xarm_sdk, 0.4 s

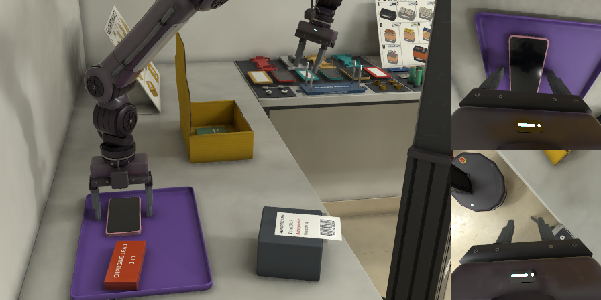R 354 -254 160, 15 27 -95, 98 4 17, 49. L 388 491 17, 0 0 -100, -74 -68 0, 93. Base. Camera -322 1165 594, 51 -75 -42, -83 -56 0
right.set_servo_cartesian([354.4, -254.3, 159.7, 169.9, -15.1, 95.2])
right.set_gripper_position(382)
left.set_servo_cartesian([388.0, 491.0, 16.7, 179.9, 0.2, -47.4])
left.set_gripper_position(715)
base.move(0.0, 0.0, 0.0)

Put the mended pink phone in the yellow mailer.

right.set_servo_cartesian([354.6, -254.2, 159.5, 169.9, -15.1, 95.1])
left.set_servo_cartesian([389.1, 490.7, 18.1, 180.0, 0.2, -47.3])
left.set_gripper_position(406)
base.move(0.1, -0.2, 0.0)
